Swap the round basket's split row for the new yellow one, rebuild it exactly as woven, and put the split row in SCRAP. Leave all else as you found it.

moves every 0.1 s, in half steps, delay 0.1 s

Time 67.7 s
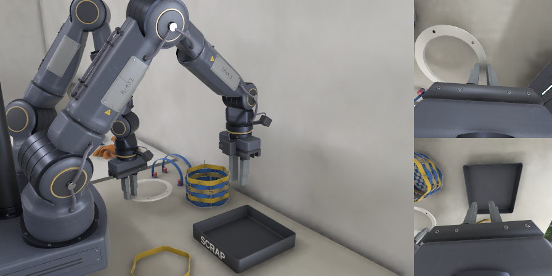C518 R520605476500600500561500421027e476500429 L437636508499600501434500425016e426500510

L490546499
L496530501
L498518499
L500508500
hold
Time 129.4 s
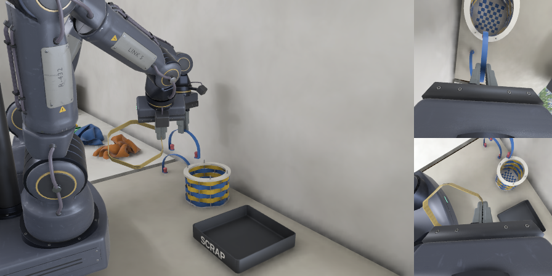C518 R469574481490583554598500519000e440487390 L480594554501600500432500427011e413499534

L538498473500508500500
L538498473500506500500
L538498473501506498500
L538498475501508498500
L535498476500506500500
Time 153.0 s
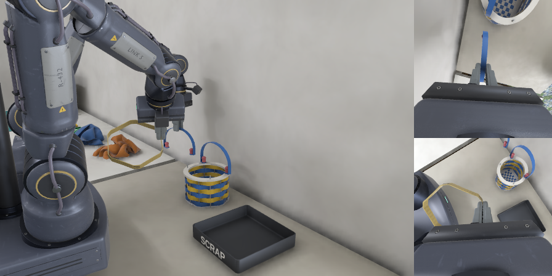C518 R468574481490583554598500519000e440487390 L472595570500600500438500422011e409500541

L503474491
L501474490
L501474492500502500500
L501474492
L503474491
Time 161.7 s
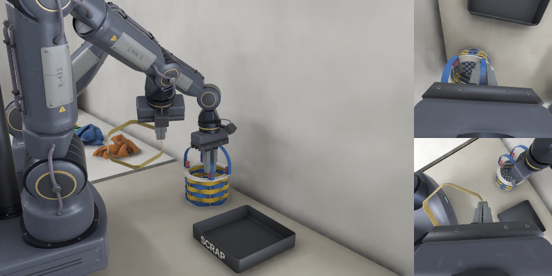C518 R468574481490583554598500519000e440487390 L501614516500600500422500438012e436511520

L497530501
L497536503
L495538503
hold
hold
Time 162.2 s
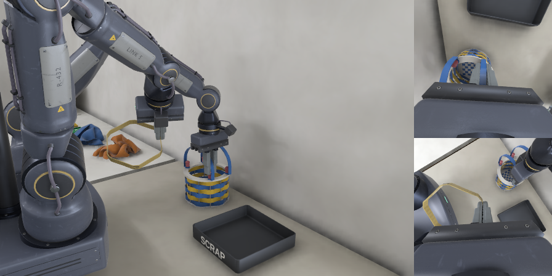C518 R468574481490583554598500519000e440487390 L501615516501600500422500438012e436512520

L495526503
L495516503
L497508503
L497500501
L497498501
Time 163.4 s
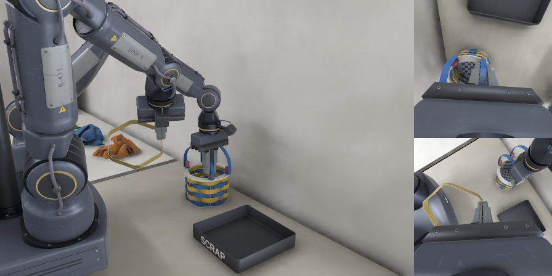C518 R469574481490583554598500519000e440487390 L500615516500600500422500438021e436511520

L497498501
L494492506
L485486514
L470488532501502498500
L458496551
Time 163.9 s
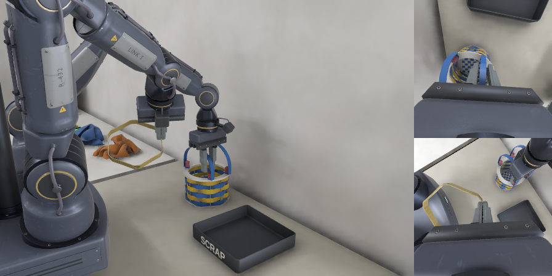C518 R469574481489583554598500519000e440487390 L497613520500600500421500438021e433509522

L451500560500500500500
L448500561
L449498559
L455498555
L465500541
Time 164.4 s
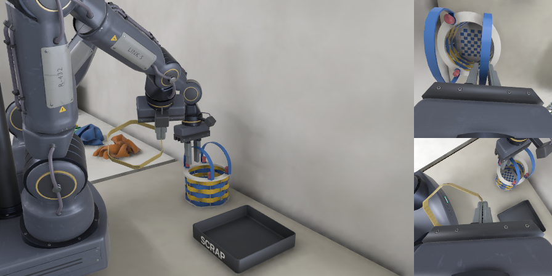C518 R468574481490583554598500519000e440487390 L484613536501600500421500438021e424504531

L476500528
L487500513e497496497
Le502498492
L499498497
hold
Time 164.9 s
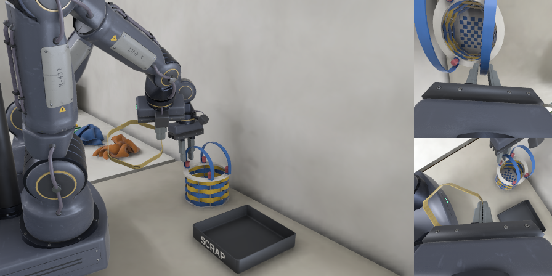C518 R468574481490583554598500519000e440487390 L481613540500600500421500438021e422504532

L498498499500500500490
L501502498
hold
L500502500
hold
L498500499500500500497
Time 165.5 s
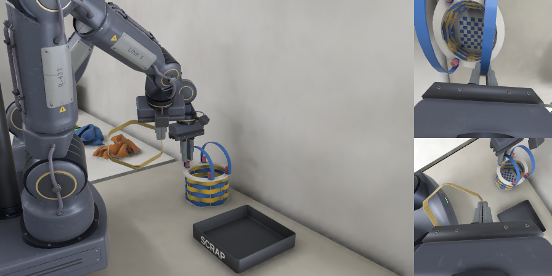C518 R468574481490583554598500519000e440487390 L482614540500600500421500438012e422504532

hold
L498506499
L498512499
L498522499
L498530499
L498530499500500500508
L496536499
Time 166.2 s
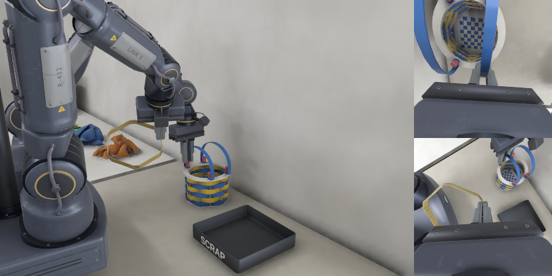C518 R468574481490583554598500519000e440487390 L482615540501600500422500438012e423505533

hold
L498534499
hold
hold
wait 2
L498524499
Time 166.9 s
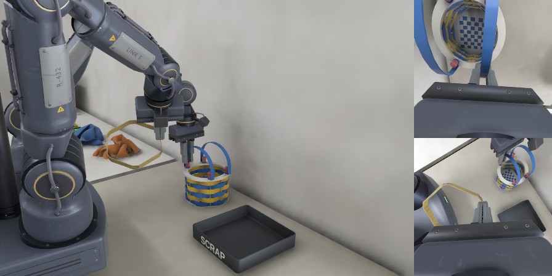C518 R468574481490583554598500519000e440487390 L482615540501600500421501438012e423505532

L498514499
L498506499
L498500499
hold
L498500499
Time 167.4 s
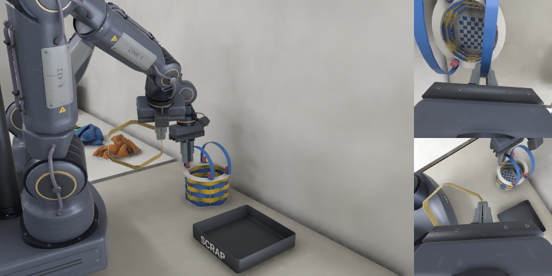C518 R469574481490583554598500519000e440487390 L482615540500600500421500438012e423505532

hold
hold
L498500499500500500518
hold
hold
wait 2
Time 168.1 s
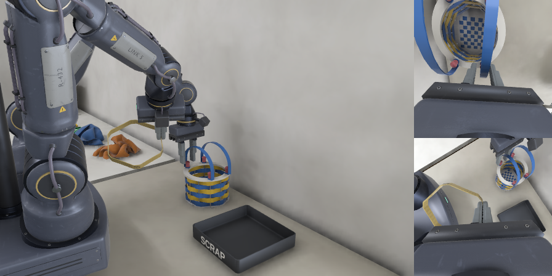C518 R468574481490583554598500519000e440487390 L482615540500600500421500438030e423505532

hold
R506504500499500497500 L498490499
R521512499495498496500 L498474499
R541526497489494496500 L498450499
R562538497483490494500 L498426499
R577546496480488491500 L486420510
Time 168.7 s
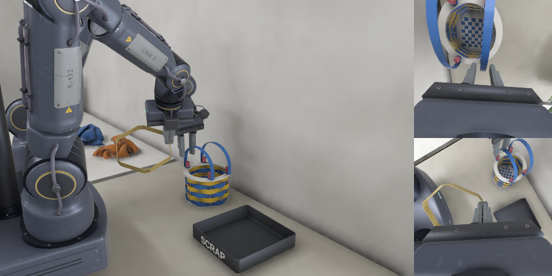C518 R477579481490588547597499523000e450488394 L482605540500600500421500438030e418501532

R586552495478486491500 L463428528
R586552495478486491500 L445444547
R588552495478486491500 L433454558
R585550496478486491500 L431464557
R586550495476486490500 L434468554
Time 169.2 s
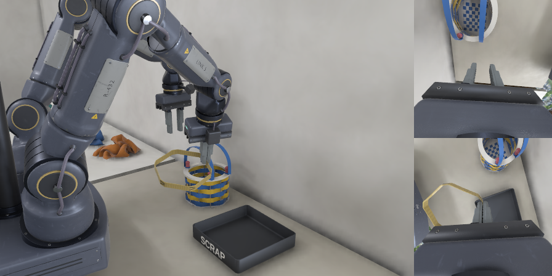C518 R502594479492596526593498537000e472497406 L468590552501600500421500438030e400493535

R589550493476486490500 L445472545
R588548495478486489500 L460480531
R586548495478488489500 L477488518
R582546495480488491500 L489496507
R564540498484490492500
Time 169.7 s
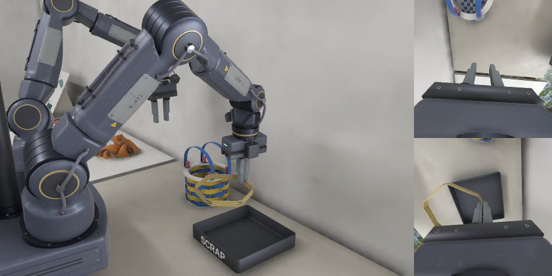C518 R526608478498600505587499549000e487509421 L459585560500600500421500438030e392491536

R537536497491494495500
R511522497497498497500
R501508498
R500500500
hold
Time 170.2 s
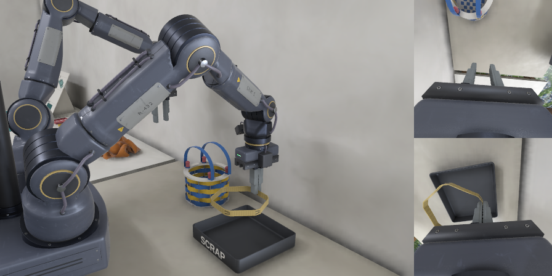C518 R531613478500600500586500551000e491513425 L458585560500600500421500438030e392491536

hold
hold
hold
R499498497
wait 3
R498514499
R498534499
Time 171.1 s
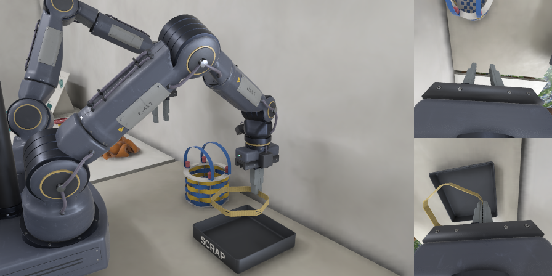C518 R531615478500600500586500551000e491514425 L459585560500600500421500438030e392491536

R498556499
R498574499
R498580499
R498576499
R498560499
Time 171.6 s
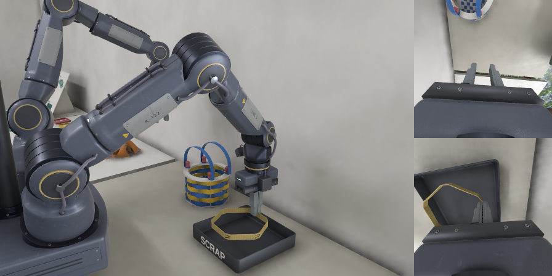C518 R531634478500600500586500551000e497523430 L459585560500600500421500438030e392491536

R498546499
R498532499
R498522499
hold
hold
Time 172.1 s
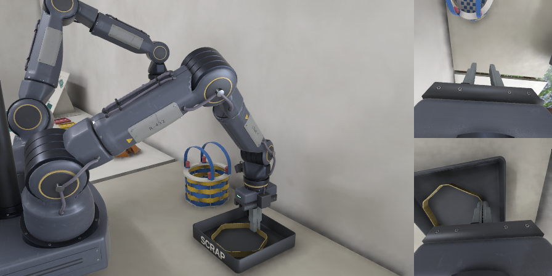C518 R531642478500600500586500551000e499528432 L459585560500600500421500438030e392491536

R498498499
hold
R498500499500500500516
hold
hold
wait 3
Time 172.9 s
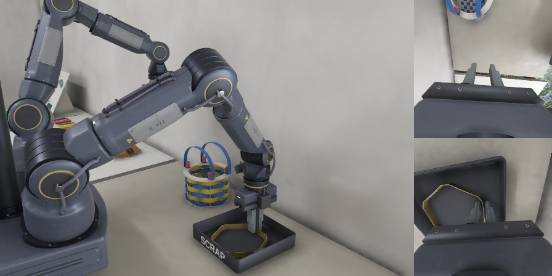C518 R531643478500600500586500551016e499528432 L459585560500600500421500438030e392491536

R498496499
R498484499
R498468499
R498448499
R501430498
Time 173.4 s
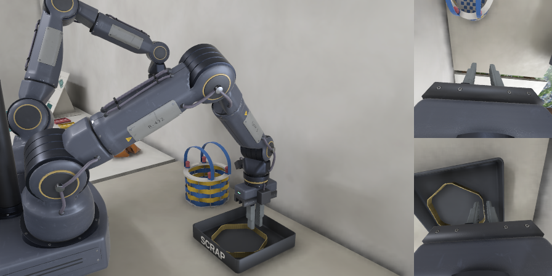C518 R531636478500600500586500551016e497524430 L459585560500600500421500438030e392491536

R499420497
R498416499
R498418499
R498428499
R498446499
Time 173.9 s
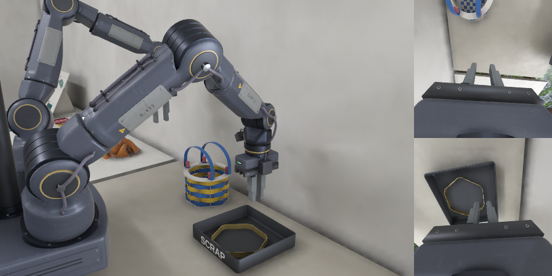C518 R531615478500600500586500551016e491513425 L459585560500600500421500438030e392491536

R500464500499500502500
R500482500
hold
hold
hold
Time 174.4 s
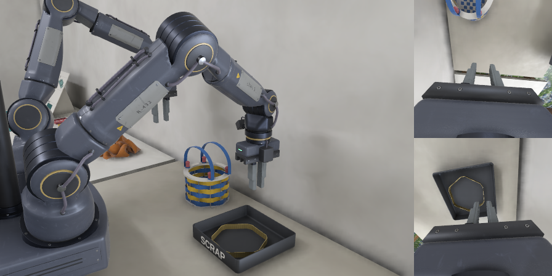C518 R532610478499600500586501551016e490512424 L459585560500600500421500438030e392491536

hold
hold
hold
hold
hold
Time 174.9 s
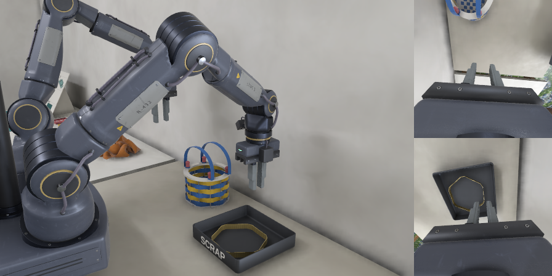C518 R531610478499600500586501551016e490512424 L459585560500600500421500438030e392491536

done
